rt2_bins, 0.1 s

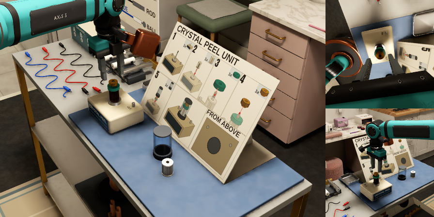R 618 24 175, 0 -1 -100, 96 -29 0, 46. Camera -167 -750 820, 65 49 -58, 60 -80 0

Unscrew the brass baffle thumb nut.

0 128 128 128 128 128 128 148
